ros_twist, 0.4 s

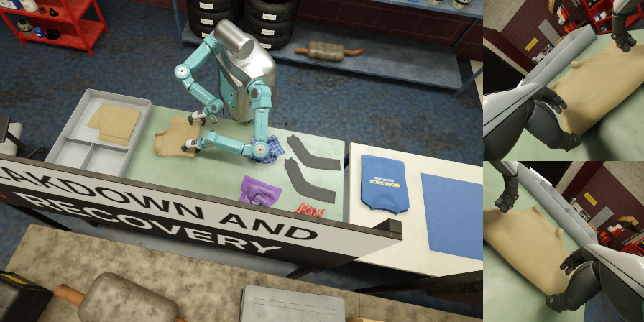R 376 30 51, 11 -7 -99, 83 -54 13, 56, tips 15 11 124, 21 82 125, 4 83 126. L 493 192 51, 11 -8 -99, -80 58 -14, 56, tips 15 -11 125, 21 -82 125, 4 -83 125. Base. Camera 733 1058 1585, -27 -38 -89, -86 51 5

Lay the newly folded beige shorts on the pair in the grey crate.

right_twist: {linear: {x: -0.001, y: -0.001, z: -0.003}, angular: {x: 0.00, y: 0.00, z: -0.01}}
right_gripper: {position: 0.057}
right_thumb: {thumb_x: 0.000, thumb_y: 0.000, thumb_z: 0.000}
right_index: {index_x: 0.000, index_y: 0.000, index_z: 0.000}
right_middle: {middle_x: 0.000, middle_y: 0.000, middle_z: 0.000}
left_twist: {linear: {x: 0.001, y: -0.001, z: -0.005}, angular: {x: 0.00, y: 0.00, z: 0.00}}
left_gripper: {position: 0.056}
left_thumb: {thumb_x: 0.000, thumb_y: 0.000, thumb_z: 0.000}
left_index: {index_x: 0.000, index_y: 0.000, index_z: 0.000}
left_middle: {middle_x: 0.000, middle_y: 0.000, middle_z: 0.000}
cmd_vel: {linear: {x: 0.000, y: 0.000}, angular: {z: 0.000}}
